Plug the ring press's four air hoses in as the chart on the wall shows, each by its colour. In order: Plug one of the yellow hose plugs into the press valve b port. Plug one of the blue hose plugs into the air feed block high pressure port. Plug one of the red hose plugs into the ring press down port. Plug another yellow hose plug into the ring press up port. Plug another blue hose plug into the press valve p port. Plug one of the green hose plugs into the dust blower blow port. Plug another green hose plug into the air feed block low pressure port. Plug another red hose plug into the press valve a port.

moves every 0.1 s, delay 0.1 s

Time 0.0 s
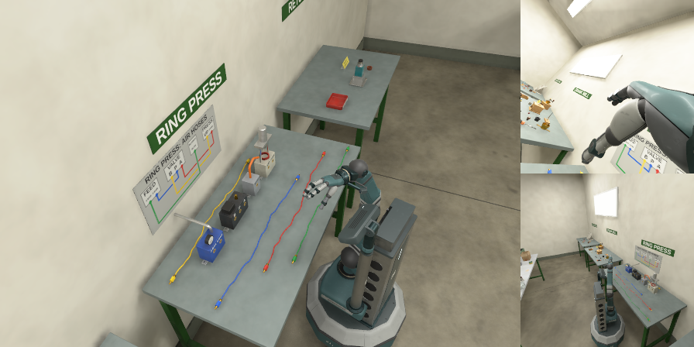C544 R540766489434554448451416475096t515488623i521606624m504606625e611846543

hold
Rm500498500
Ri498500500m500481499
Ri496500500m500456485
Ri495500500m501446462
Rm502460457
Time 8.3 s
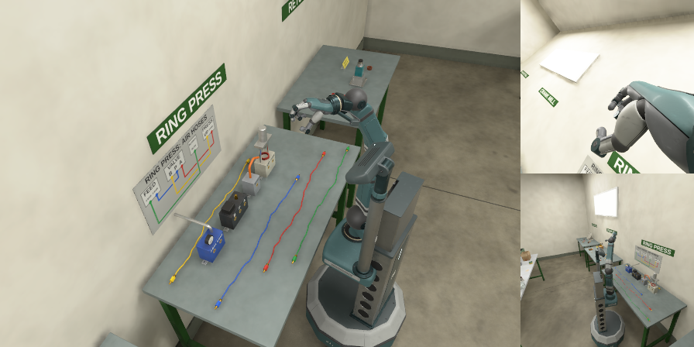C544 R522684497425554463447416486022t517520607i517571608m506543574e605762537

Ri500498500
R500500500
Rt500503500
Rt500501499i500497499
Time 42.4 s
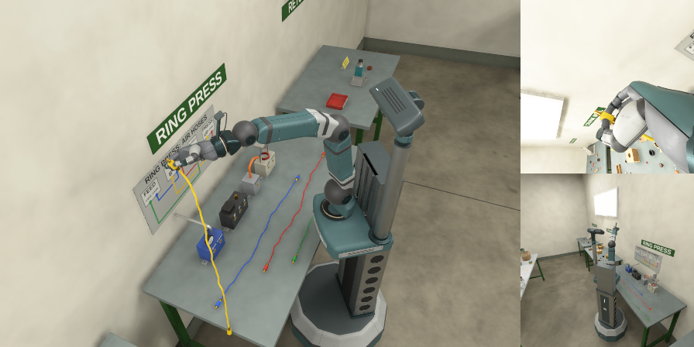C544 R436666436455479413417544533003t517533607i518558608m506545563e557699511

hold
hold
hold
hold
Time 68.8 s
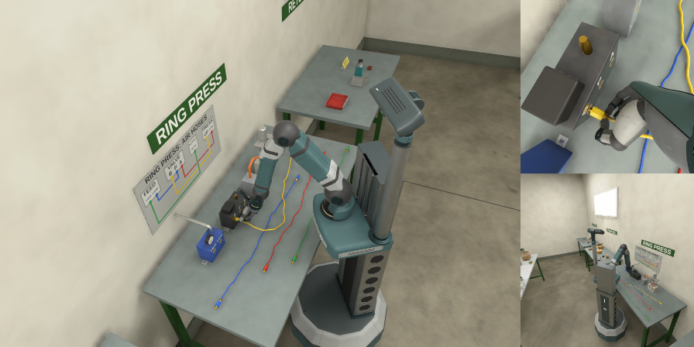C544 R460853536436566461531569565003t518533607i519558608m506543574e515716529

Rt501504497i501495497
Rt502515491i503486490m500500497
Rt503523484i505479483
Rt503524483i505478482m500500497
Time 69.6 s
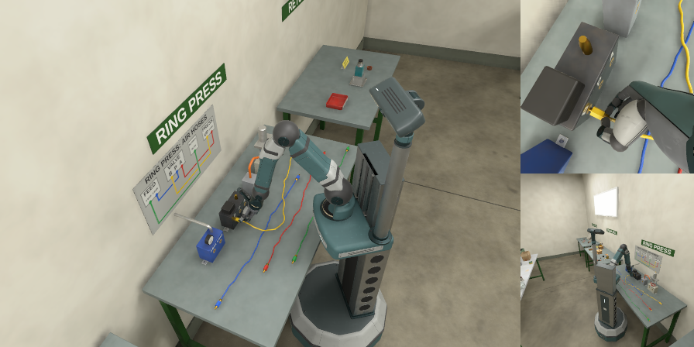C544 R460853536436566461531569565000t517536606i519556608m506544569e515716529

hold
Rt504527480m500500497
hold
hold
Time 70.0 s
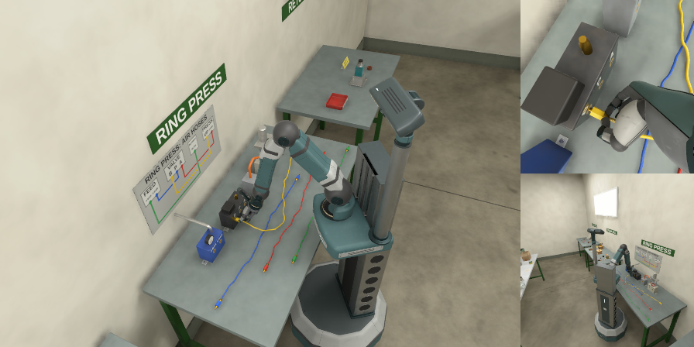C544 R460853536436566461531569565000t517536606i519556609m507544565e515716529

Rm500501498
R498500501
R497499501
R496499501
R495498502
hold
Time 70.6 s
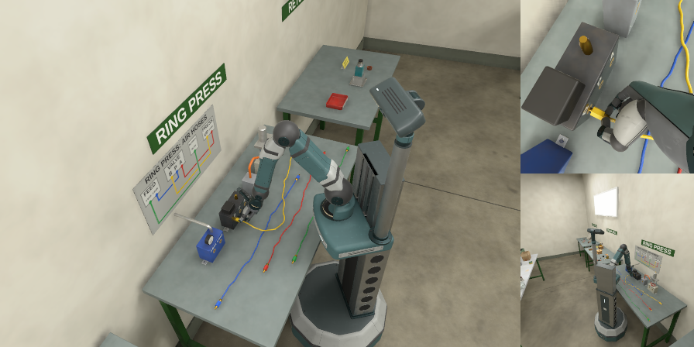C544 R460852536436566461531569565000t517536606i518556609m507545563e515716529

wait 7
R494498502
R493497503
R491496503
R490497503
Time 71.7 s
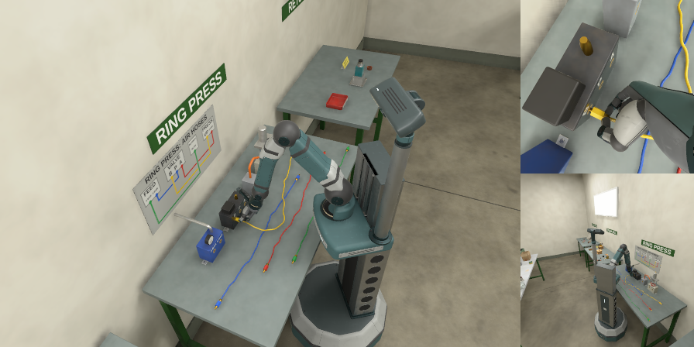C544 R460852537437567461532569565000t517537606i518556609m507545563e516716529

R490497503
Ri507473478
hold
hold
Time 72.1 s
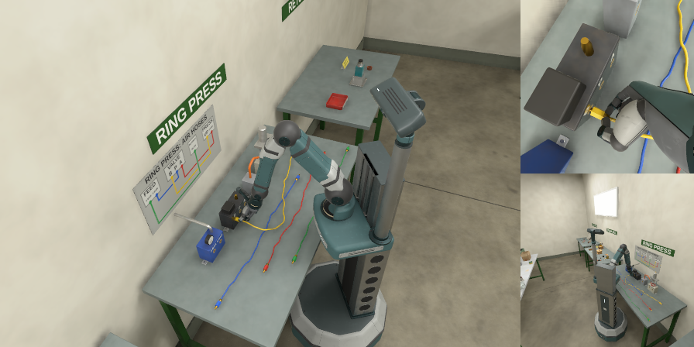C544 R459852537437567461532569565000t517537606i518556609m507545563e516716529

R490498504501499501500
R489498504
R487497504
R487497504
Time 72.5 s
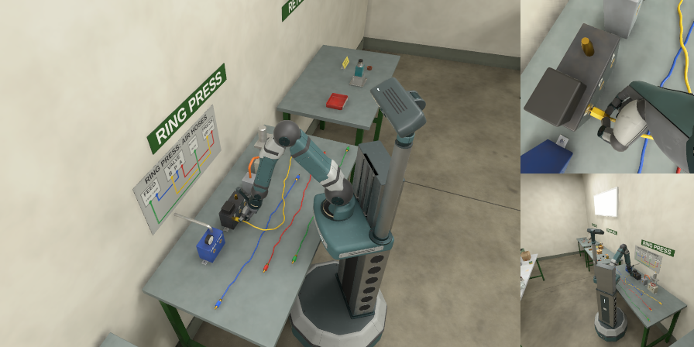C544 R459852537437567460532569565000t517537606i518556609m507545563e516716529

R487497504
hold
hold
R493498502
R496500501
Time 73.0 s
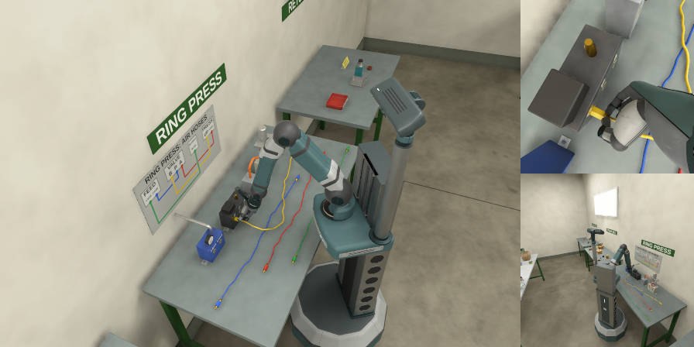C544 R458852537437567460532569565000t517537606i518557609m507545563e515716529

R499502500
R501503499
R501503498
R501502499500500500500
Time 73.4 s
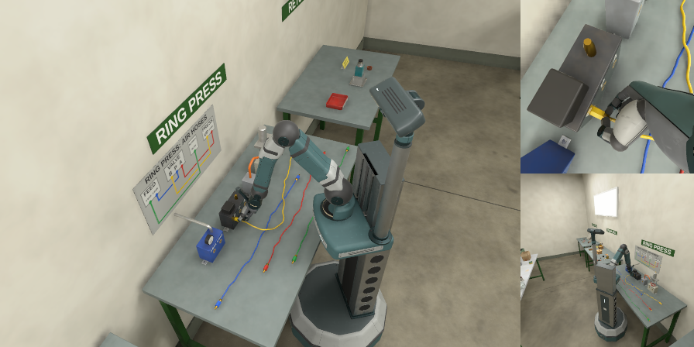C544 R458852537436566461531569565000t517537606i518556609m507545563e515716529

R501502499
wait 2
R500502499t504524483i506475481m500500501
Rt502512492i503488491m500499505
Rt500497499i500505497m500501507
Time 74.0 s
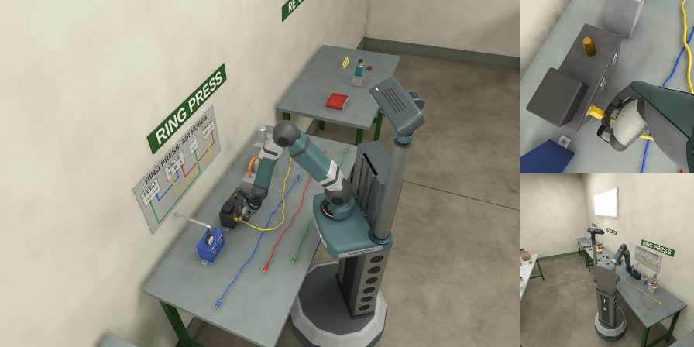C544 R458852537436566460531569566000t518537606i518556609m507545564e515716529

R501500500t500490500i499512499m500499509
R507494503500502500500t499489501i498513500
R514487508t499491501i499508501
R519482513502501500500t500497500i500502500m500500502
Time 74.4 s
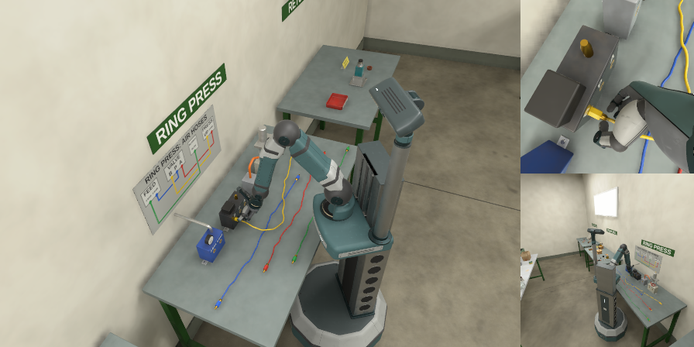C544 R460851538436566461532569565014t518527606i517568607m507543573e516715529

R521481519504497500500t500501500i500499500
R519484528509488500500
R518487535513480500500
R518490539516477499500
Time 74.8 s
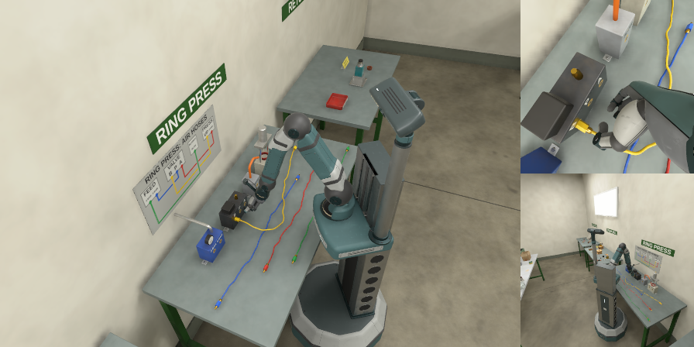C544 R468844547439569461524563574014t517526606i517568607m507543574e526710531

R519491539517476498500
R521493538518477496500
R522495539518477495500
R524497538518477494500
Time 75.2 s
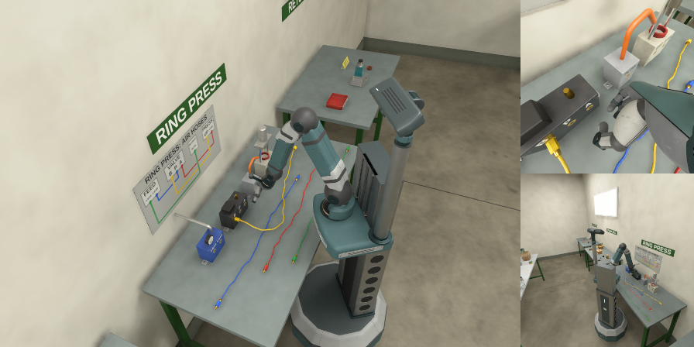C544 R476841562455580461498542591014t517526606i517568607m507543575e533708537

R526499538519478493500
R529501537519478492500
R531503537518479490500
R533505536518479489500
